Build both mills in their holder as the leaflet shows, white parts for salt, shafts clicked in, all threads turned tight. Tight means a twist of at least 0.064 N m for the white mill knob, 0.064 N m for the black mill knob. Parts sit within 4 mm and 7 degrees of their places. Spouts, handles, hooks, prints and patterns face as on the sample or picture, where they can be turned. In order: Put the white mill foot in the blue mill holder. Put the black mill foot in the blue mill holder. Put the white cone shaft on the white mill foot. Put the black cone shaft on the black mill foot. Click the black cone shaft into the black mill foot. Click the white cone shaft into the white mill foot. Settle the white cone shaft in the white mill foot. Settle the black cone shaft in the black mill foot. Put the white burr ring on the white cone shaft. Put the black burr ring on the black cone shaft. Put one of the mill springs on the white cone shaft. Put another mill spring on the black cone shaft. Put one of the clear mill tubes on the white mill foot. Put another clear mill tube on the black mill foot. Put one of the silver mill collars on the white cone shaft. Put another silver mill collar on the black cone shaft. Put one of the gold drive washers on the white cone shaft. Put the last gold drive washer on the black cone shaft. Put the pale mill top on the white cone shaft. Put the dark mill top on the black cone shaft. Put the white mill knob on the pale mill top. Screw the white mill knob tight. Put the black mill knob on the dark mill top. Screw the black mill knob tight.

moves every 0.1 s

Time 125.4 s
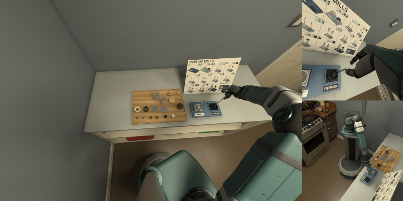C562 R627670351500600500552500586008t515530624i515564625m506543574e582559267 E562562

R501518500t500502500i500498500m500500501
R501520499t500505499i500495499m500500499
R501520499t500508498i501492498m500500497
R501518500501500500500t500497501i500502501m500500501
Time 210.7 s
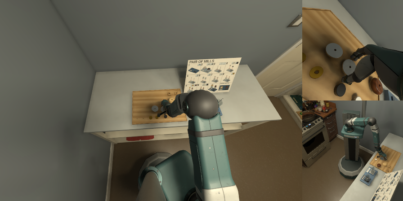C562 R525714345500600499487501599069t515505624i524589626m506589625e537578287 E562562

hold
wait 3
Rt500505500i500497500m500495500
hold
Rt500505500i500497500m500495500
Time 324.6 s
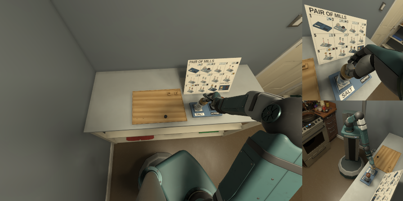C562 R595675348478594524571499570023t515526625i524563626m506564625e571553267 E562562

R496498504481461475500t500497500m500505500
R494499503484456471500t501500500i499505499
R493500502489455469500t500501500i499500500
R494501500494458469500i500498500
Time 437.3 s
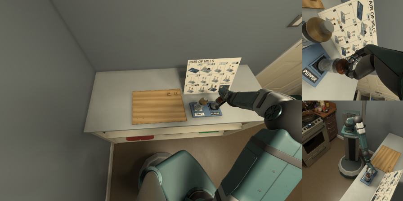C562 R627675351549587504491501600029t515525624i524569625m506569625e580560270 E562562

R500500500t500504500i500496500m500496500
hold
Rt500504500m500496500
Rt500504500i500496500m500496500
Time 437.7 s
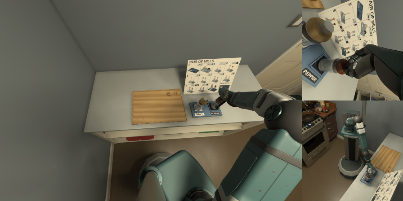C562 R627675351549587504491501600022t515528624i524565625m506565625e580560270 E562562

Rt500499500i500496500m500495500
Rm500501500
Ri500496500
Ri500496500
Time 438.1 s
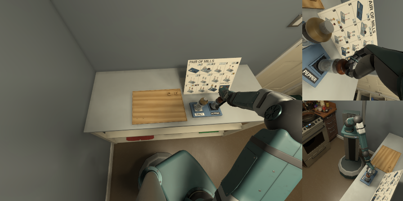C562 R627675351549587504491501600022t515527624i524562625m506565625e580560269 E562562

Rt500505499i499499499m500496499
Ri499500499
R500500500500501501500
R501499500500504504500i500499500
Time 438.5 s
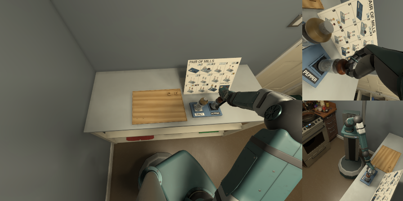C562 R627675351548588503492500600020t515528624i524563625m506564625e580560270 E562562

R502499500500509509500i500498500
R504498501501518517500
R505498501503527524500
R506498500507536528500
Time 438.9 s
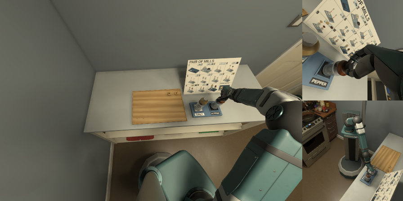C562 R627675351522597495522500598020t515528624i524562625m506563625e581561269 E562562

R506499498512542529500
R505500497517545528500
R504500495520544526500
R503501494523539521500t501504499
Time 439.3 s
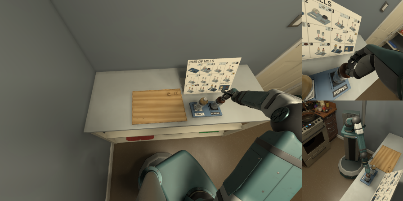C562 R628675351485597518576500565019t514529624i524562625m506563625e584561268 E562562

R502502494523532517500m500497499
R501501495518522511500i499498499
R501501497513514507500
R501501499507507503500
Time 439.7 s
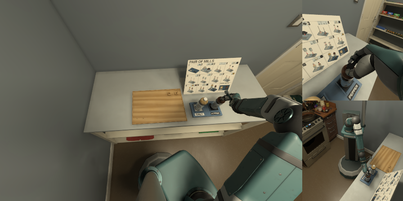C562 R628675350480587546592500540019t515529624i524563625m506563625e585561267 E562562

R500500499t501503500m500498500
hold
hold
R500500501496496498500t501502500i500498500m500499500
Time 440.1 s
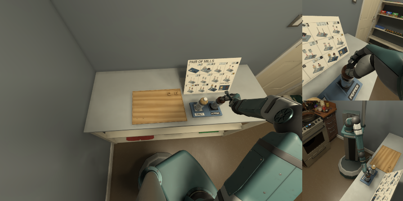C562 R628675350480587546592500540020t515528624i524563625m506563625e585561267 E562562

R500500502491491496500t500501500i500499500
R499499504484482491500t500499500i500501500m500501500
R498499505479473486500t499497500i500503500m500504500
R497499505477465481500t499496500i500504500
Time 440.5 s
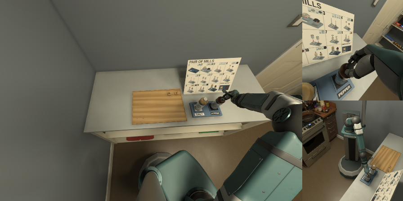C562 R628675351486597518575499566024t515526625i524565625m506565625e584561268 E562562

R496499505478459477500
R495499504481456473500t500499500i500502500m500503500
R494500502485456471500i500502500
R494501500490460471500
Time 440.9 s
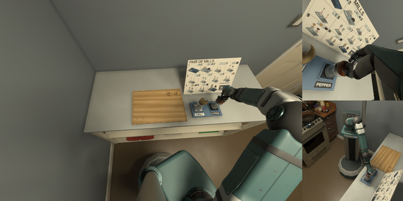C562 R627675351523597495522500598029t515524625i524568625m506568625e582562269 E562562

R494501499495467473500
R496501499498477479500
R497501499500486486500
R499501499500493493500
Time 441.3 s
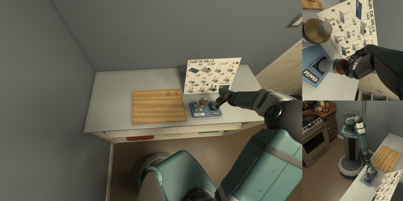C562 R627675351549587504492500600029t515524625i524569625m506569625e580560270 E562562

hold
hold
R500500500t500507500i500495500m500495500
hold
Ri500495500m500495500
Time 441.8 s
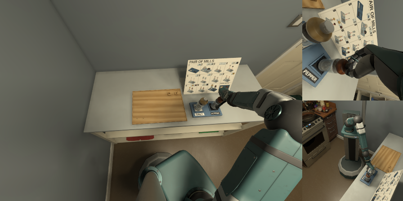C562 R627675351549587504491501600022t515528625i524565626m506565625e580560270 E562562

Rt500501500i500494500m500495500
Ri500494500m500500499
Rt500503499i500499499m500499499
Rt501508498i499499499m500498499
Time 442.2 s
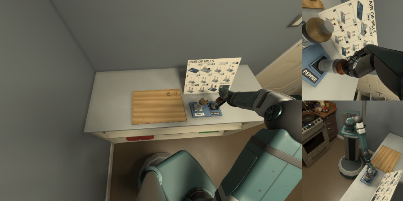C562 R627675351549587504491501600020t515528625i524561626m506564625e580560269 E562562

hold
R500499500500501501500
R501499500500504504500
R502499501500509509500t500506499
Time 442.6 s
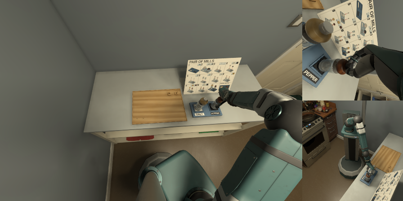C562 R627675351547588503493501600019t515530625i524563625m506564626e580560269 E562562

R504498501501518517500
R505498501503527524500
R506498500508536528500
R506498499512542529500
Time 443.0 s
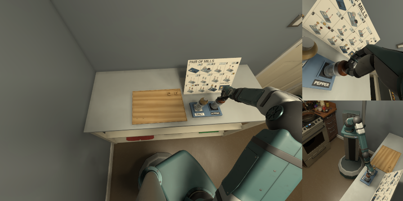C562 R627675351517599496530499595019t515530625i524563625m506564626e582562269 E562562

R505499497517544528500i500497499m500497499
R504500496520544526500t501506498m500496499
R503501494523539522500t501507498
R503502494523532517500
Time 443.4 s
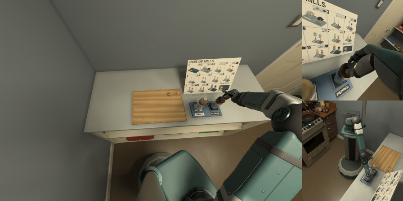C562 R628675351483596523580499560019t514530625i524563625m506564625e584561267 E562562

R501501495519522511500m500497499
R500501497513514507500
hold
R500500500502502501500
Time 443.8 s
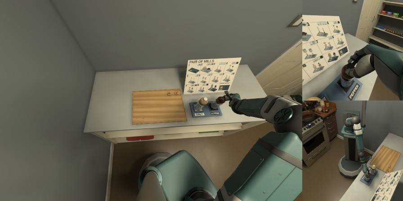C562 R628675350480587546592500540019t514530625i524563625m506564625e585561267 E562562

hold
hold
R500500500496496498500t501505499m500498499
R500499502491491496500t500502500i500499500m500499500
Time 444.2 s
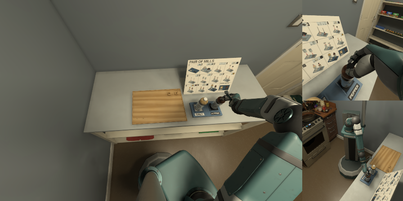C562 R628675350480587544591499542019t514529625i524563625m506564625e585561267 E562562

R499499504484482491500t500499500i500501500m500501500
R499499505479473487500t500497500i500504500m500504500
R497498505477465481500t500495500i500505500m500506500
R496498505478459477500m500504500
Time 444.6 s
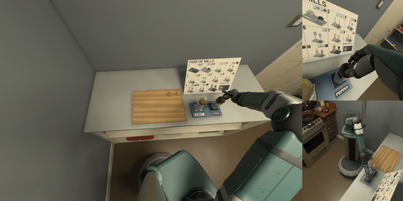C562 R628675351488599513570499571025t515526625i524566625m506567625e584561268 E562562

R495499503481456473500i500503500
R494501502485456471500
R493501500491460471500t500500499
R494502499495467473500
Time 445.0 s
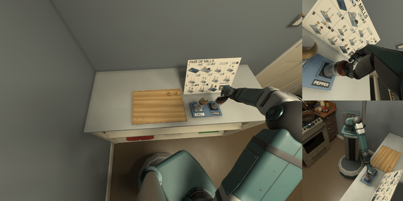C562 R627675351528596496515500599030t515524625i524569625m506569625e581561269 E562562

R496501499498477479500
R498501499500486486500i499500500
R499500499500493493500
hold
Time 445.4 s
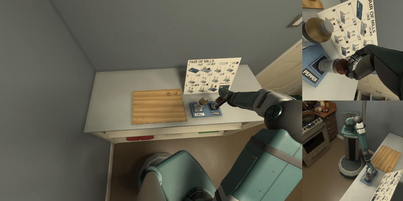C562 R627675351549587504491501600030t515524624i524569625m506569625e580560269 E562562

Rt501501500
hold
Rt500504500i500495500m500495500
hold
Ri500495500m500495500
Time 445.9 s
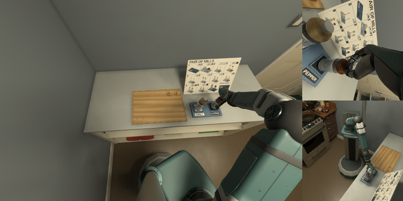C562 R627675351549587504491501600024t515527624i524566625m506565625e580560269 E562562

Rt500503500i500495500m500495500
Rt500503500i500495500m500499500
Rt500498500i500497500
Rt501503499i500499499m500498499
Rt501505499i500498499m500497499
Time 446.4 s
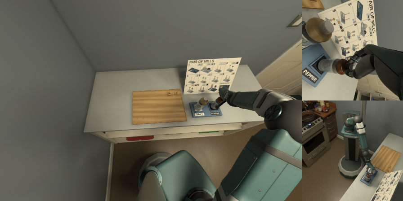C562 R627675351549587504491501600021t515527624i524562626m506564626e580560269 E562562

R500500500500501501500i500499499
R501500500500504504500t500504499i500498499
R502499500500509509500
R503498501501518517500
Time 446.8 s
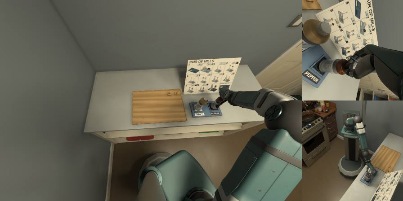C562 R627675351544590501497500600020t515528624i524562625m507563625e580561269 E562562

R505498501503527524500t501503500
R506498500507536528500
R506499499512542529500
R505500497517545528500t501504499i499498500m500497499
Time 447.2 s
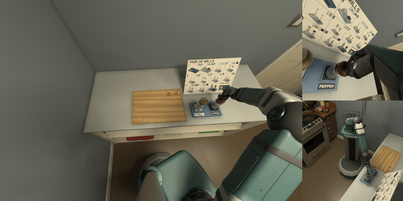C562 R628675351505600498544499590020t515528624i524562625m507563625e583562269 E562562

R504500495521544526500t501505499
R503501494523539521500i499497500
R502501494523532517500
R501501496518522511500
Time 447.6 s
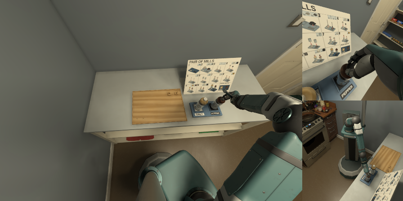C562 R628675350481592533586499551019t515529624i524562626m507563625e584561267 E562562

R501501497513513507500
R500501498507507503500t501503499
R500500499
hold
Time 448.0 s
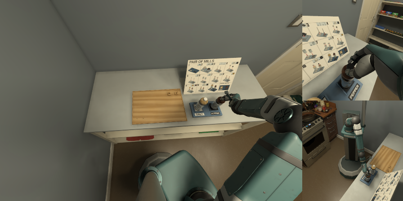C562 R628675350480586547592499540019t515528624i524562626m507562625e585561267 E562562

Ri500498499m500498500
R500500500499499500500m500499500
R500500501495496498500t500501500i500499500
R500499502491491496500t500499500i500501500m500501500
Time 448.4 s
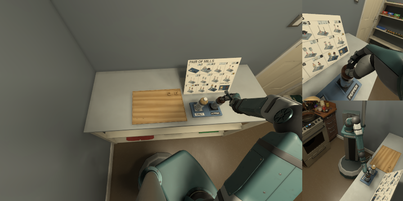C562 R628675350480589542590500543020t515528624i524563626m507562625e585561267 E562562

R499499504485483491500t500497500i500503500m500503500
R498498505480474486500t500496500i500505500m500505500
R497498505477465481500
R496499505477458477500t500499500i500505500m500504500
